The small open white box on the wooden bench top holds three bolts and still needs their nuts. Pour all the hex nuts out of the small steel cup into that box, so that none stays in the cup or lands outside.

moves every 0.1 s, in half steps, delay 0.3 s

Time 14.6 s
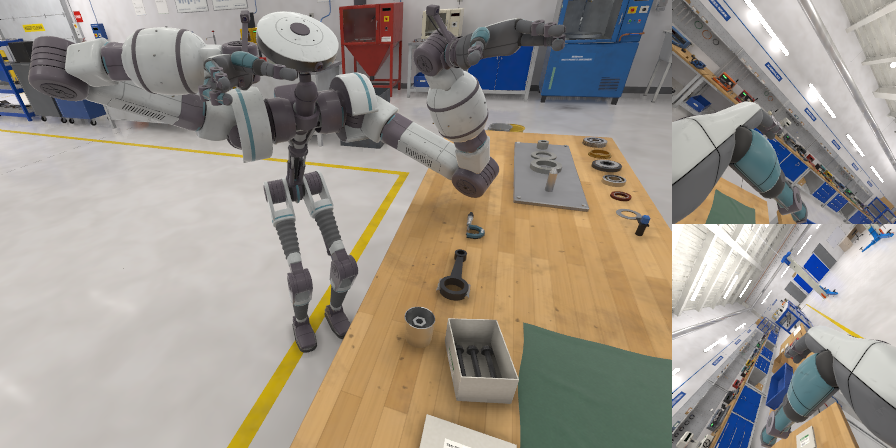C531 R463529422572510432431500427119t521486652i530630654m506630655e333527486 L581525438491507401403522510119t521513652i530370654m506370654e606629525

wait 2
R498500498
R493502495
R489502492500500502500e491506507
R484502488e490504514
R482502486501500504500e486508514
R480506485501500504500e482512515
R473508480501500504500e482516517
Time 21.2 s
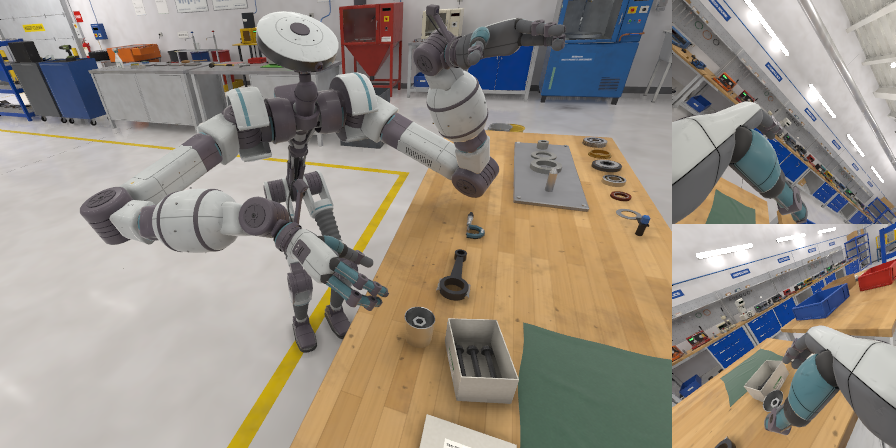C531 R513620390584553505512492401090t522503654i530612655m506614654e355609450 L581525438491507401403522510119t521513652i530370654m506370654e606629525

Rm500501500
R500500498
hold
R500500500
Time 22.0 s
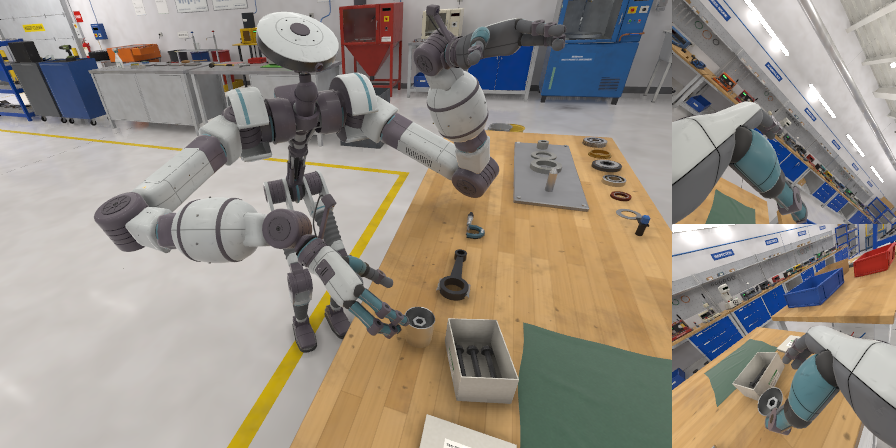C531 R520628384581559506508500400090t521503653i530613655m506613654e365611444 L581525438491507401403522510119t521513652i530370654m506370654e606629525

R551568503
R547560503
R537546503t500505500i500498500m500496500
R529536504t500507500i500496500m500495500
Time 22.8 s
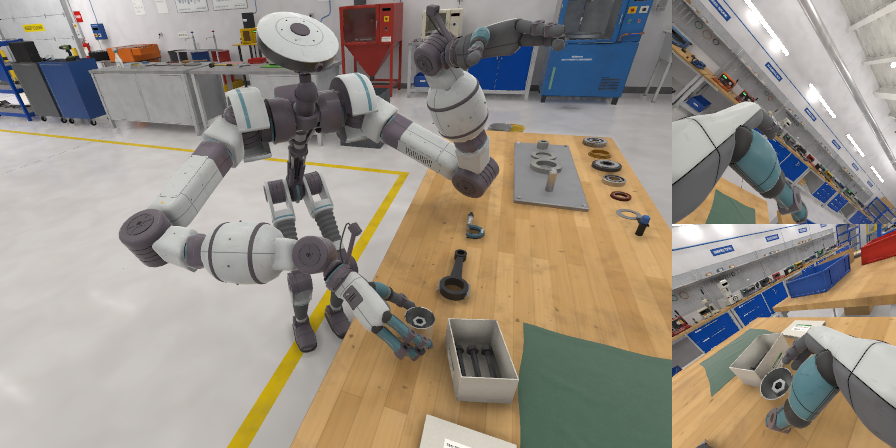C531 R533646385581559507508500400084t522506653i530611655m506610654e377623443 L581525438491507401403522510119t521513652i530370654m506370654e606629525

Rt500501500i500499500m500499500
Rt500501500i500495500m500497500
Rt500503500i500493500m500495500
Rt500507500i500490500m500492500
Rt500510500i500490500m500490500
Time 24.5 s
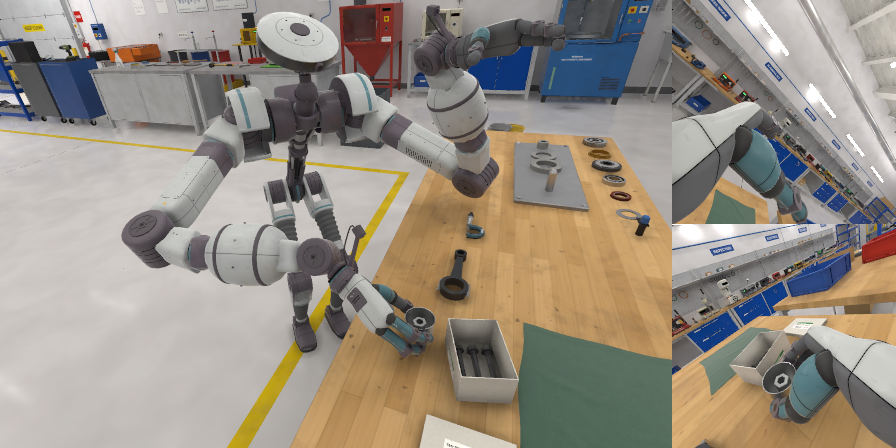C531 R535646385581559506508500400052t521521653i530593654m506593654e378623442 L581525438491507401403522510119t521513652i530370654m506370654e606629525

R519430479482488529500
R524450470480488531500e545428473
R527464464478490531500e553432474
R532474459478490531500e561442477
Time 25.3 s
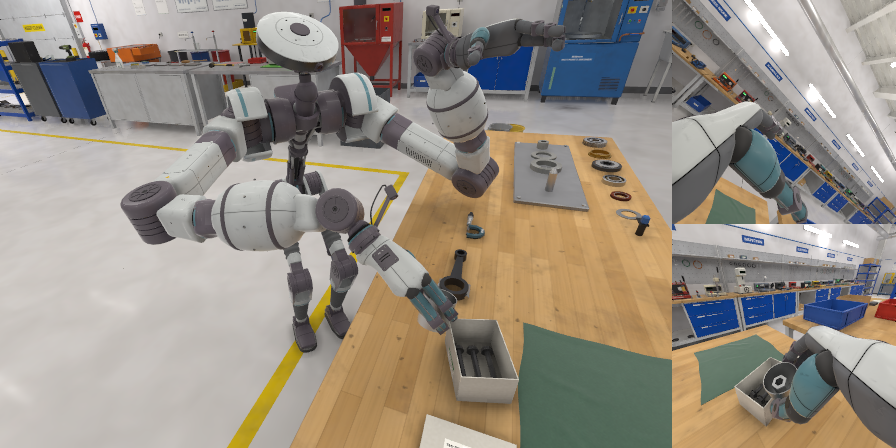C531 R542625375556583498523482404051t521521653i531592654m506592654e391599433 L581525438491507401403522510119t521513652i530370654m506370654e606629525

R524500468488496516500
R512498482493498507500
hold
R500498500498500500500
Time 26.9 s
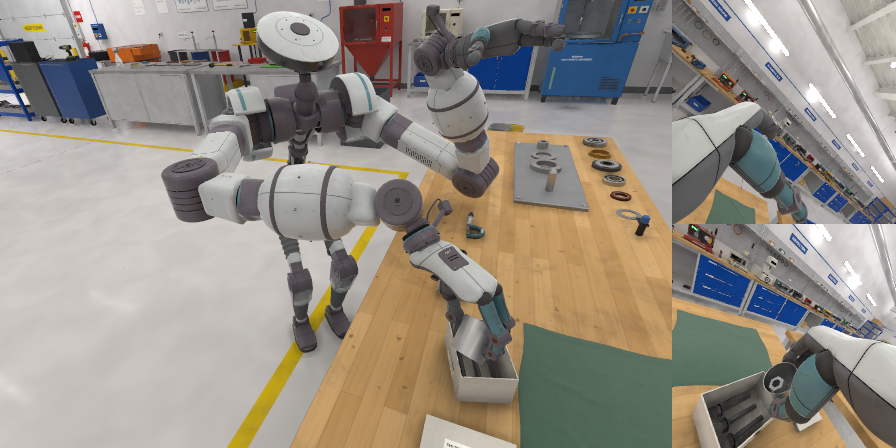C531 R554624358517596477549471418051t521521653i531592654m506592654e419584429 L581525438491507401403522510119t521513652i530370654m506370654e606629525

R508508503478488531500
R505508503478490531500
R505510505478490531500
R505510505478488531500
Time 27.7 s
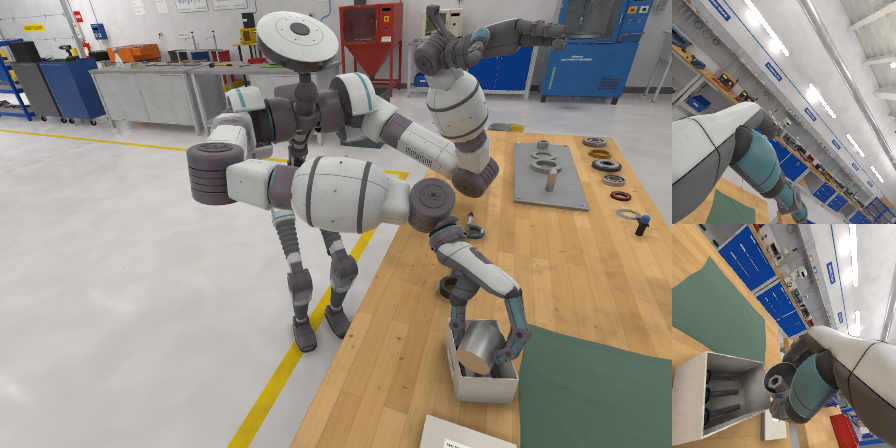C531 R555627357483584448573476437051t522521653i531592654m506592654e433576431 L581525438491507401403522510119t521513652i530370654m506370654e606629525

R503502504480490529500
R503502506482490527500e527470508
R501504504483492525500e528458510
R501500504485492524500
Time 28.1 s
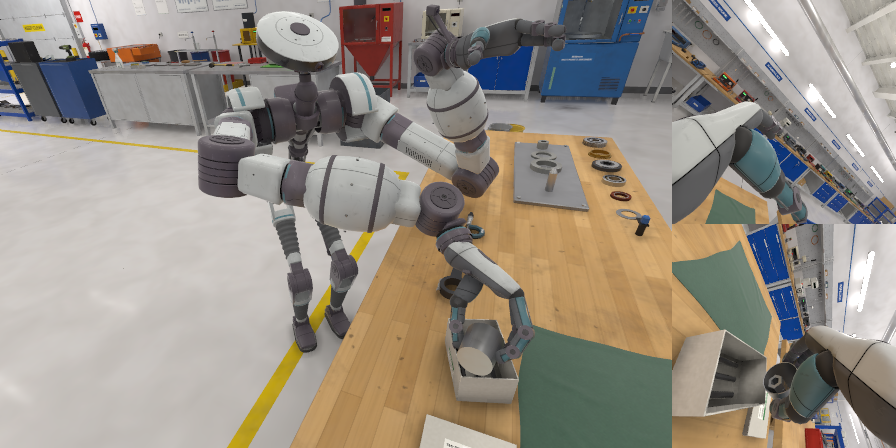C531 R555628357470570435583485446051t522521653i531592654m506592654e438573432 L581525438491507401403522510119t521513652i530370654m506370654e606629525

R503504504485492524500e524474511
R502502502485490524500
R500504502485492524500
R501504504485492524500
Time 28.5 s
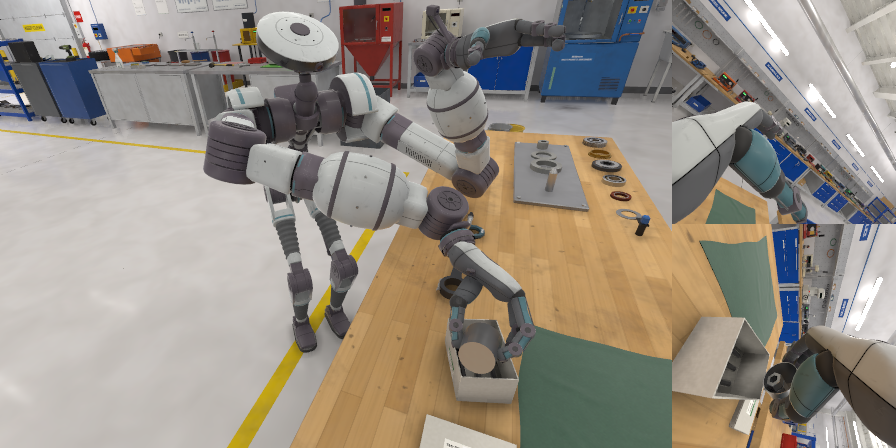C531 R555628357464556425588493453051t522521653i531592654m506592654e443566434 L581525438491507401403522510119t521513652i530370654m506370654e606630525

R500502502483492525500
R500504502483490525500
R500504502485492522500t503526495i498482497m501491498
R500504502488494518500
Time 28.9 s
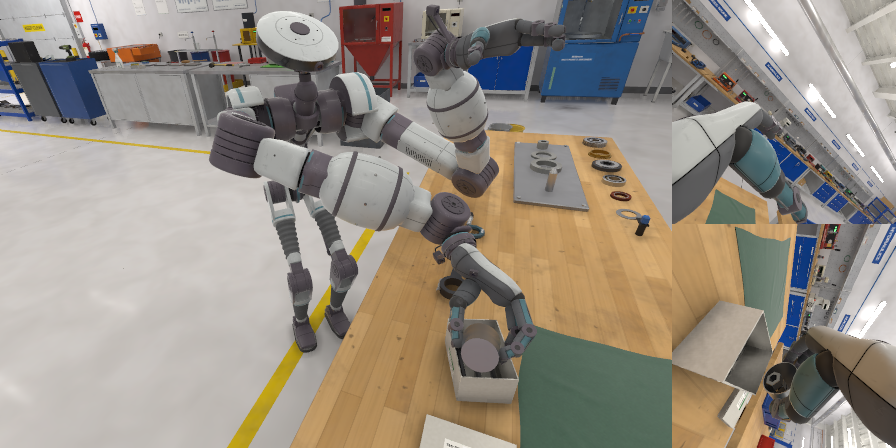C531 R555628357460541418591504458051t522521653i531592654m506592654e447563435 L581525438491507401403522510119t521513652i530370654m506370654e606629525

R500502502494496511500
hold
R500498500
R500498500500500500500
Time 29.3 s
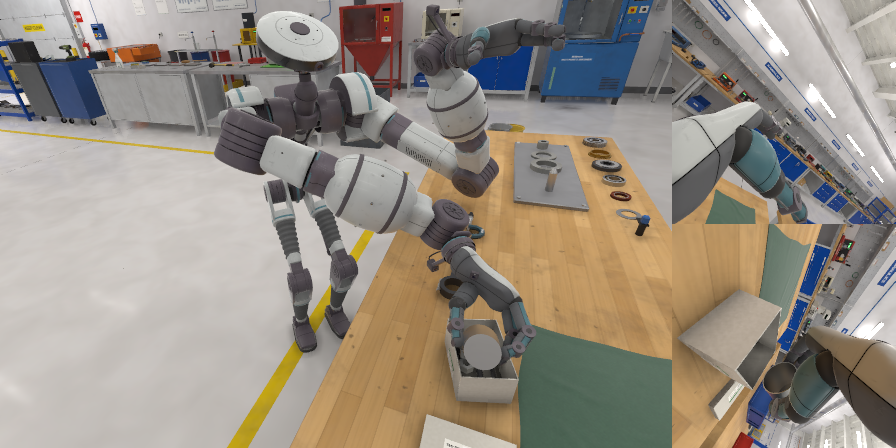C531 R555629357460526412592513462051t523521653i529592655m506592654e451562437 L581525438491507401403522510119t521513652i530370654m506370654e606629525

hold
hold
R500500500503502493500
R500498500508504487500t500527495m501492498
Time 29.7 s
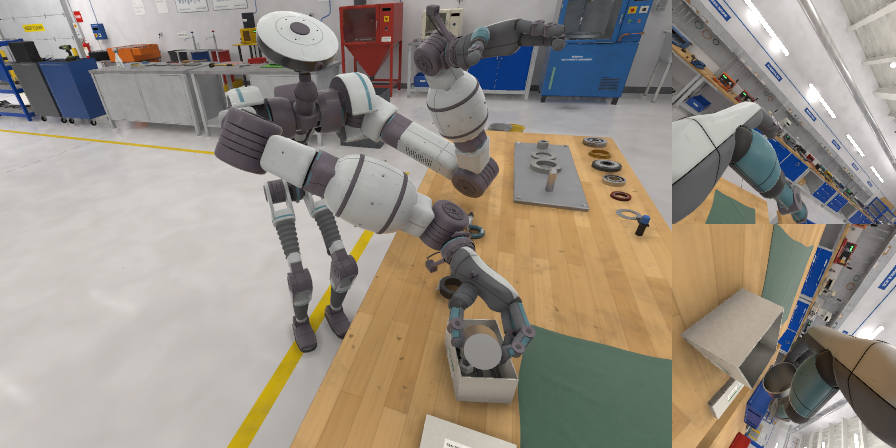C531 R555628357460525412592514463051t523521653i529592655m506592654e451562437 L581525438491507401403522510119t521513652i530370654m506370654e606629525

R500496498515508478500
R500494498520510471500
R497494496522512469500
R497494496522512469500
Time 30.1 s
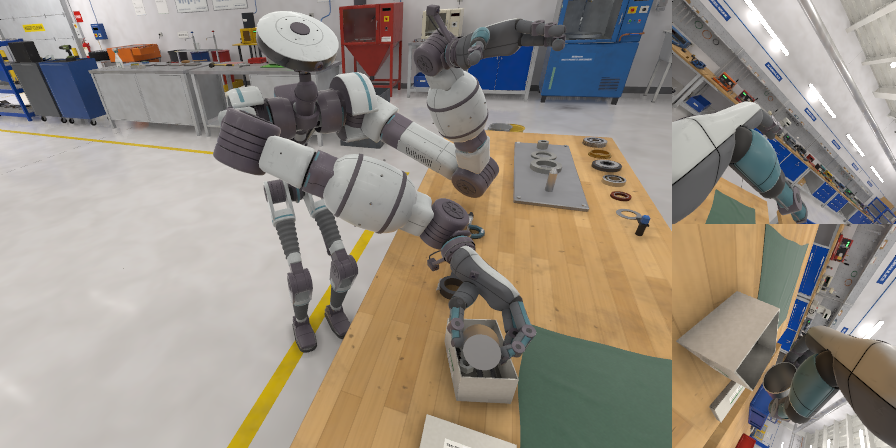C531 R556628357461531413592510462051t523521653i529592655m506592654e450562436 L581525438491507401403522510119t521513652i530370654m506370654e606629525

R497494496522512469500
R497494496519512467500
R497494496519512467500
R497496496522512469500
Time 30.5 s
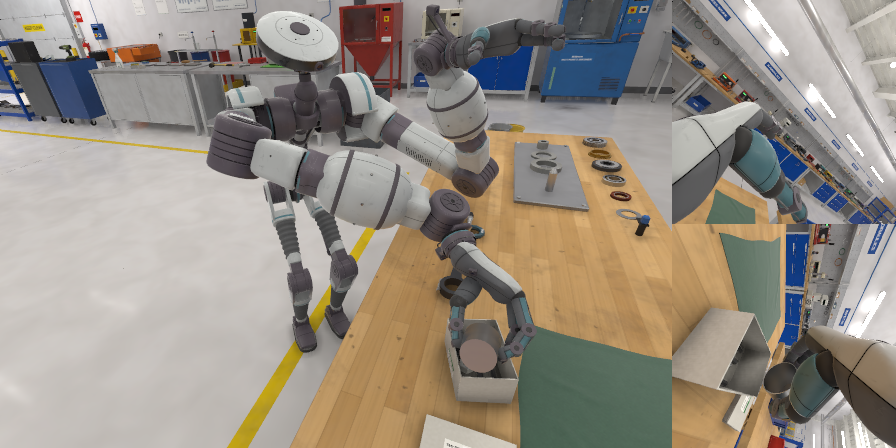C531 R556628357463552423589497454051t522521653i529592655m506592655e446564435 L581525438491507401403522510119t521513652i530370654m506370654e606629525

R497494496522512469500
R498496498522512469500
R495494497521512467500
R495492495519512467500
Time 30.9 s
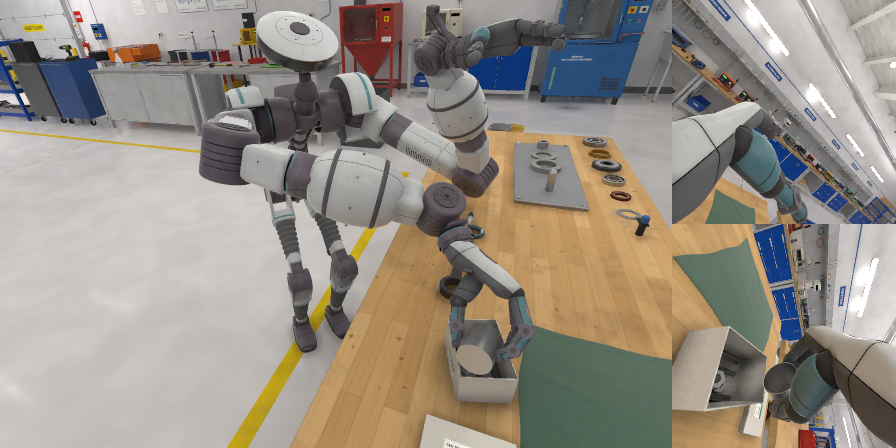C531 R555628357470570435582485445051t522521653i529592655m506592655e440566433 L581525438491507401403522510119t521513652i530370654m506370654e606629525

R495490495520512469500
R495488497522510469500
R495486497522510469500
R493488497522512469500
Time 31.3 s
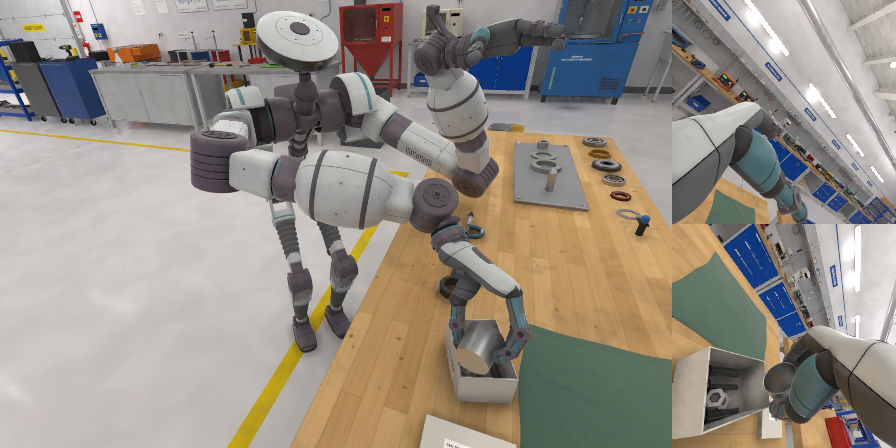C531 R555627357483584449573476436051t522521653i529592655m506592655e435570432 L581525438491507401403522510119t521513652i530370654m506370654e606629525

R494492499522512469500
R492492501521512467500
R488492504519512467500
R485494510519512467500
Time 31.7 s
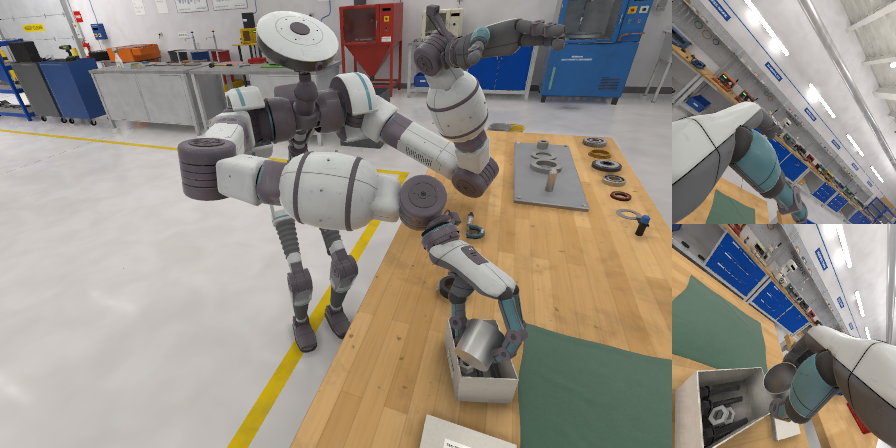C531 R555625357499593464562472426051t522521653i529592655m506592655e429573431 L581525438491507401403522510119t521513652i530370654m506370654e606629525

R482498515522512469500
R479498519522512469500
R477502524522510469500
R472502528522512469500
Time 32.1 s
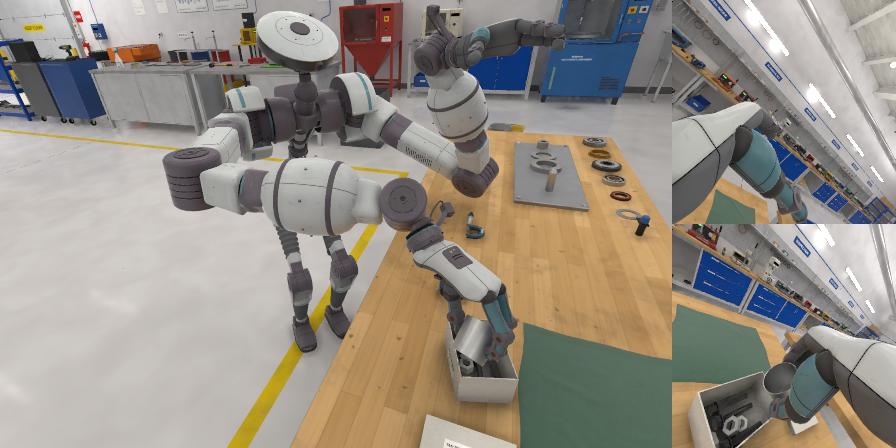C531 R553624359518596476548471418051t522521653i529592655m506592655e421578430 L581525438491507401403522511119t521513652i530370654m506370654e606629525

R466502541522512469500
R459500554521512467500
R456502559521510467500
R455506555522510469500
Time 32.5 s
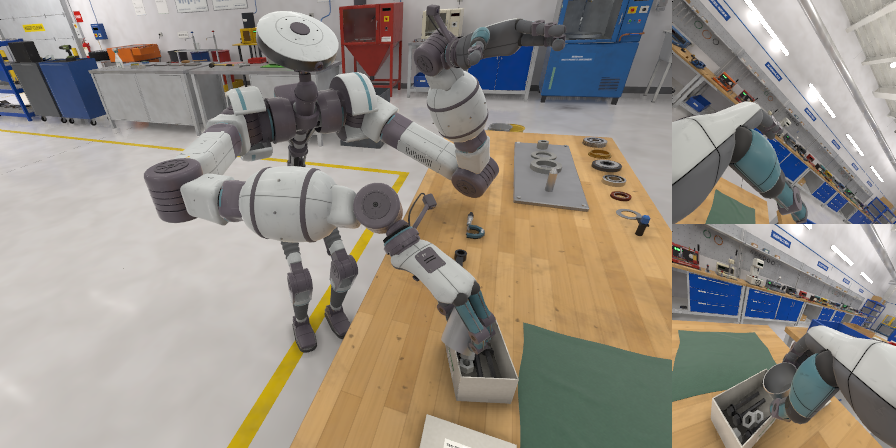C531 R549624364537592489535475410051t522521653i529592655m506592655e410584430 L581525438491507401403522511119t521513652i530370654m506370654e606629525

R461514550522510469500
R466522545524512468500
R471534539524512468500
R474544530522510469500
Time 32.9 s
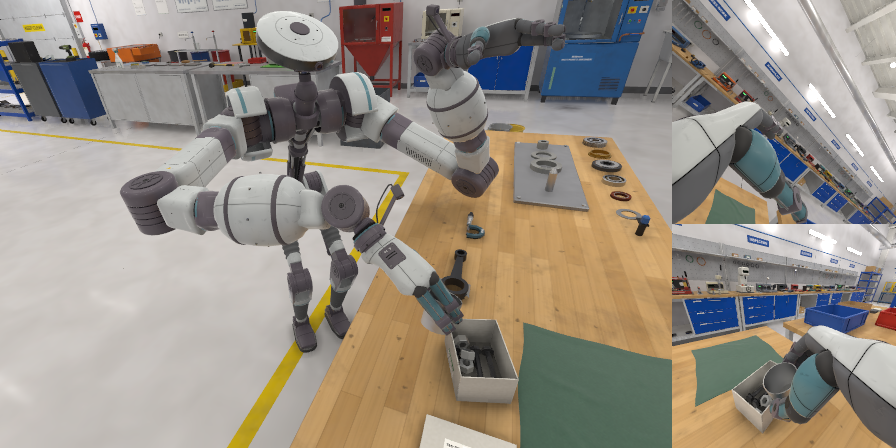C531 R541624376556583498523482404051t522521653i529592655m506592655e394592432 L581525439491507401403522511119t521513652i530370654m506370654e606629525

R479564523520510471500
R484578516518510473500e467572525
R492578513513506480500e479562521
R497564507506502489500e488546516
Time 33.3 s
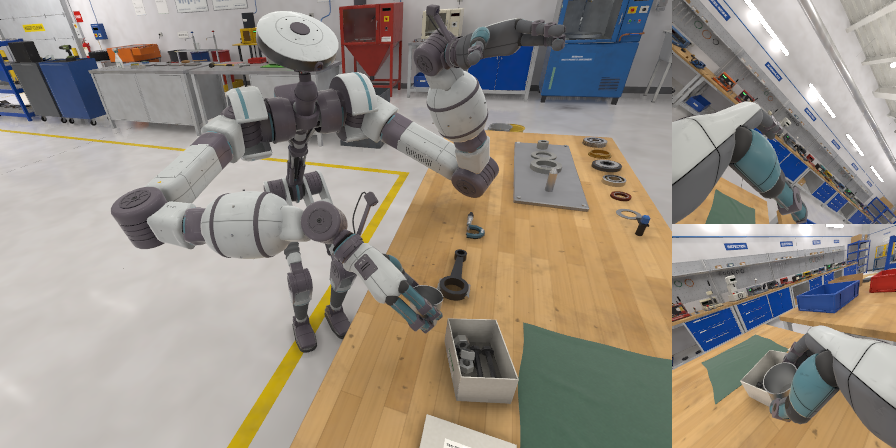C531 R536631383573568504512493401051t522521653i529592655m506592655e382604436 L581525438491507401403522511119t521513652i530370654m506370654e605629525

R500546502e499528508
R500536502
R500520500
hold
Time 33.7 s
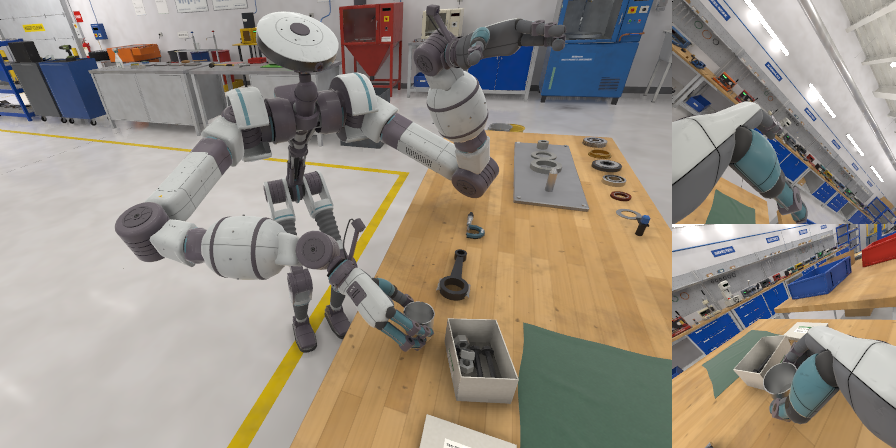C531 R535644385581559506508500400051t522521653i529592655m506592655e377616440 L581525438491507401403522511119t521513652i530370654m506370654e606629525

hold
R500502500
hold
Rt500513498i500491498m500496499
Rt500499500i500499500m500499500
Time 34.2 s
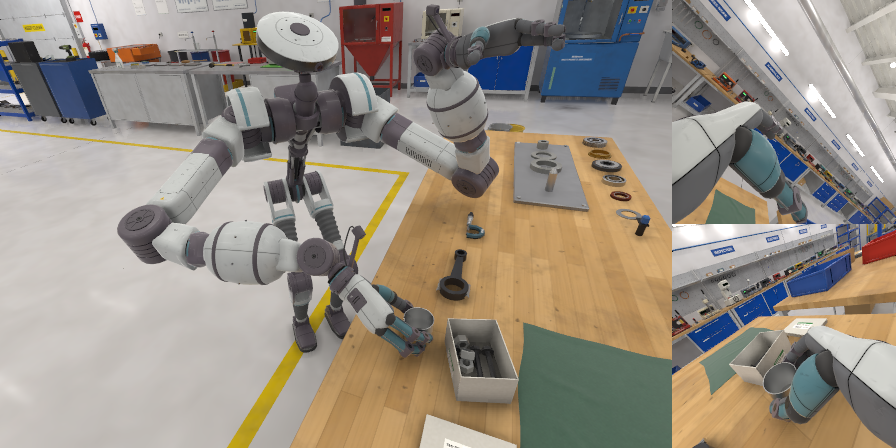C531 R535648385581559506508500400051t522520653i529592655m506592654e377619441 L581525439491507401403522510119t521513652i530370654m506370654e605629525

Ri500501500m500501500
hold
Rt500501500i500501500m500501500
Rt500500499i500501500m500501500
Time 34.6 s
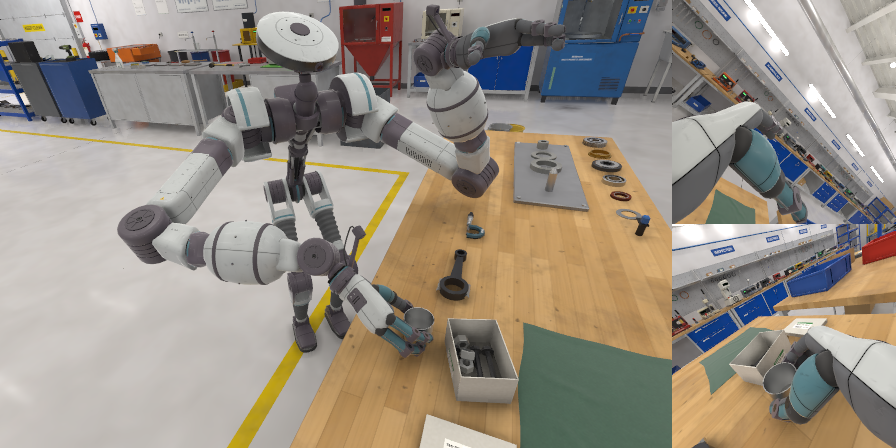C531 R535648385581559506508500400053t521519653i530592655m506592654e377619441 L581525438491507401403522510119t521513652i530370654m506370654e606629525

Rt500496500i500505500m500506500
Rt500494500i500510500m500508500
Rt500495500i500507500m500506500
Rt500499500
Rt500502500
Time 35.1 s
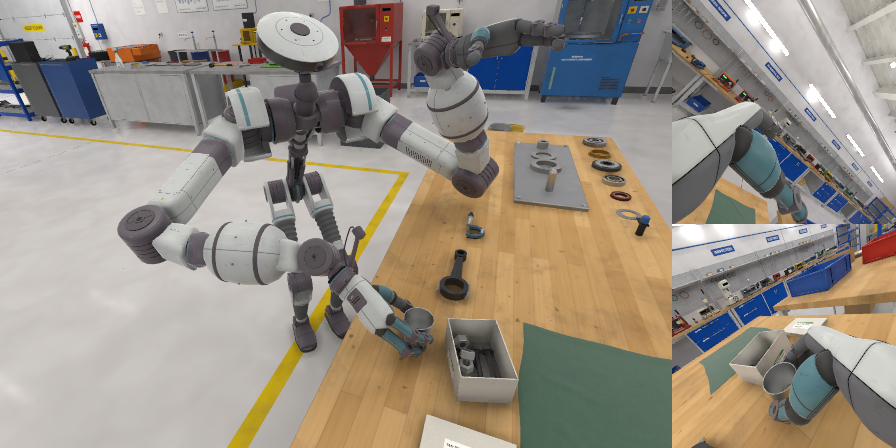C531 R535648385581559506508500400058t522517653i530595655m506595655e377619441 L581525438491507401403522510119t521513652i530370654m506370654e606629525

Ri500499500
R494492499t500498500i500503500m500504500
R484478498t500493500i500507500m500507500
R465458497t500490500i500510500m500510500
R451438497t500490500i500510500m500510500
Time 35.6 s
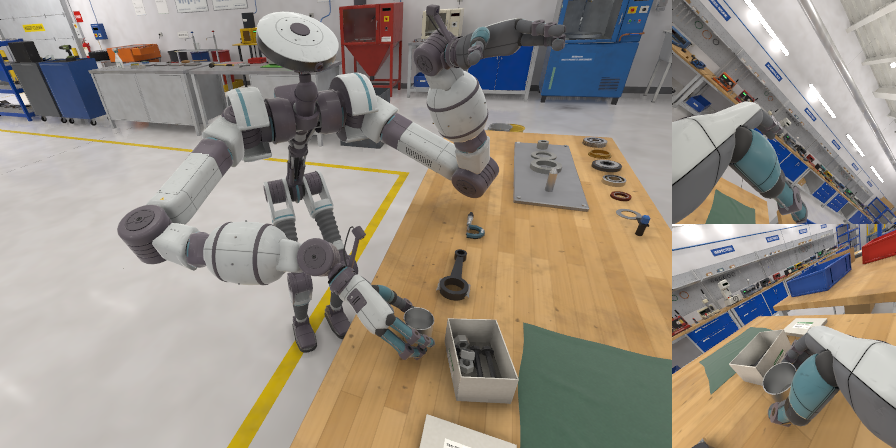C531 R534648385581559506508500400067t522514653i530602655m506602655e377618441 L581525438491507401403522510119t521513652i530370654m506370654e605629525

R439426495
R437420497
R439424497e447444514
R445428496502500500500
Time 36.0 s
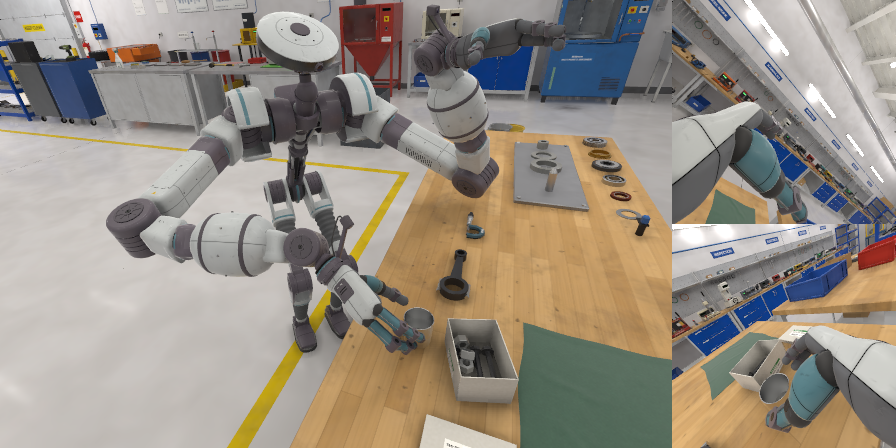C531 R527638384581559506508499400088t521504653i530613655m506612655e372614442 L581525438491507401403522510119t521513652i530370654m506370654e606629525

R455440496
R465456497
R480474499
R490488497
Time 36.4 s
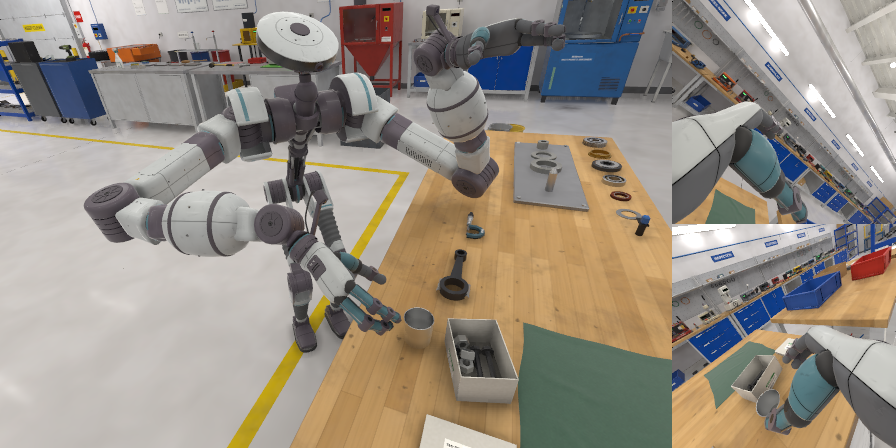C531 R515623384581559506507500400092t521502653i530614655m506614655e361604445 L581525438491507401403522510119t521513652i530370654m506370654e606630525

hold
hold
hold
hold
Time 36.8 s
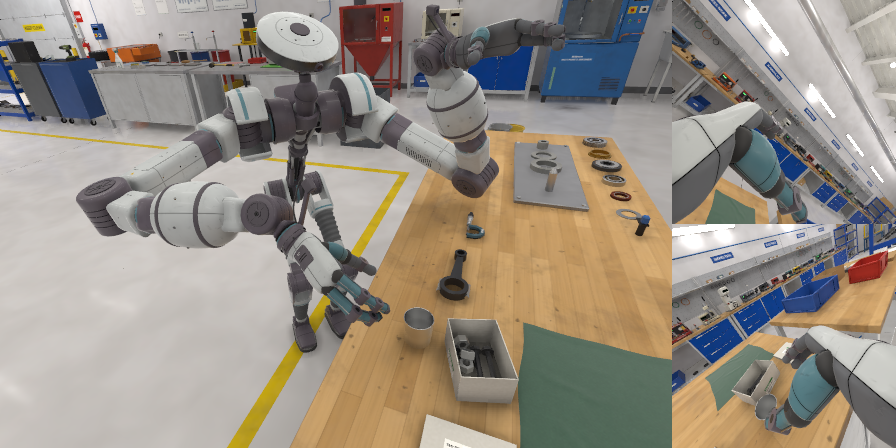C531 R511618383581559506507500400092t521502653i530614655m506614655e357600446 L581525438491507401403522510119t521513652i530370654m506370654e605630525

hold
hold
hold
hold
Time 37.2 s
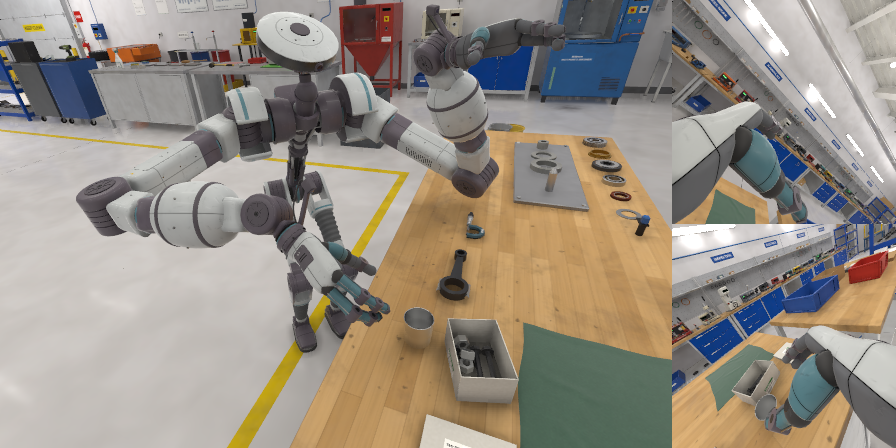C531 R511618383581559506507500400092t521502653i530614655m506614655e357600446 L581525438491507401403522510119t521513652i530370654m506370654e605629525

hold
hold
hold
hold
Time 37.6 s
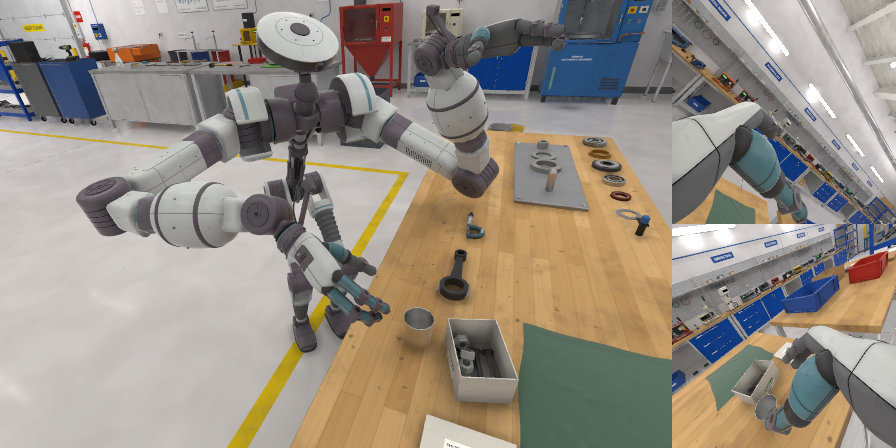C531 R511618383581559506507500400092t521502653i530614655m506614655e357600446 L581525438491507401403522510119t521513652i530370654m506370654e605629525

done
